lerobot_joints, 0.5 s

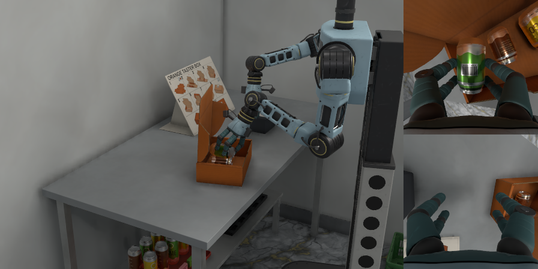R joints 21 69 -41 115 77 -73 -56, 385 -268 135, 0 26 -97, -1 97 26, 86, tips 19 -51 131, 19 51 131, -19 51 131, -19 -51 131. L joints -3 -7 -33 109 -31 -89 88, 438 73 116, 47 17 -87, -38 -85 -37, 43, tips 19 30 131, 19 -30 131, -19 -29 131, -19 30 131. Torso joints 793. Base. Camera 127 1829 922, 21 -90 -38, -98 -22 0
{"right_j1.pos": 20.8, "right_j2.pos": 69.2, "right_j3.pos": -40.8, "right_j4.pos": 115.0, "right_j5.pos": 76.8, "right_j6.pos": -73.5, "right_j7.pos": -55.7, "right_grip.pos": 77, "right_thumb_x.pos": 19.0, "right_thumb_y.pos": -51.1, "right_thumb_z.pos": 130.7, "right_index_x.pos": 18.6, "right_index_y.pos": 51.2, "right_index_z.pos": 131.1, "right_middle_x.pos": -18.6, "right_middle_y.pos": 51.1, "right_middle_z.pos": 131.1, "right_ring_x.pos": -18.6, "right_ring_y.pos": -51.0, "right_ring_z.pos": 131.3, "left_j1.pos": -3.4, "left_j2.pos": -7.5, "left_j3.pos": -32.6, "left_j4.pos": 108.8, "left_j5.pos": -31.1, "left_j6.pos": -89.3, "left_j7.pos": 87.6, "left_grip.pos": 39, "left_thumb_x.pos": 18.7, "left_thumb_y.pos": 30.1, "left_thumb_z.pos": 130.8, "left_index_x.pos": 18.6, "left_index_y.pos": -29.6, "left_index_z.pos": 130.8, "left_middle_x.pos": -18.6, "left_middle_y.pos": -29.1, "left_middle_z.pos": 130.8, "left_ring_x.pos": -18.6, "left_ring_y.pos": 30.5, "left_ring_z.pos": 130.8, "t1.pos": 793.5, "forward.pos": 0.0, "left.pos": 0.0, "turn_left.pos": 0.0}

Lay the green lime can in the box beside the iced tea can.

{"right_j1.pos": 20.7, "right_j2.pos": 69.4, "right_j3.pos": -40.7, "right_j4.pos": 115.1, "right_j5.pos": 76.9, "right_j6.pos": -73.4, "right_j7.pos": -55.8, "right_grip.pos": 78, "right_thumb_x.pos": 18.9, "right_thumb_y.pos": -52.0, "right_thumb_z.pos": 130.6, "right_index_x.pos": 18.6, "right_index_y.pos": 51.2, "right_index_z.pos": 131.1, "right_middle_x.pos": -18.6, "right_middle_y.pos": 51.4, "right_middle_z.pos": 131.0, "right_ring_x.pos": -18.6, "right_ring_y.pos": -51.5, "right_ring_z.pos": 131.2, "left_j1.pos": -1.4, "left_j2.pos": -6.1, "left_j3.pos": -28.9, "left_j4.pos": 94.2, "left_j5.pos": -25.0, "left_j6.pos": -75.9, "left_j7.pos": 102.5, "left_grip.pos": 25, "left_thumb_x.pos": 18.6, "left_thumb_y.pos": 19.1, "left_thumb_z.pos": 128.4, "left_index_x.pos": 18.6, "left_index_y.pos": -12.0, "left_index_z.pos": 126.2, "left_middle_x.pos": -18.6, "left_middle_y.pos": -12.7, "left_middle_z.pos": 126.2, "left_ring_x.pos": -18.6, "left_ring_y.pos": 14.6, "left_ring_z.pos": 127.2, "t1.pos": 793.4, "forward.pos": -0.1, "left.pos": 0.0, "turn_left.pos": 0.0}
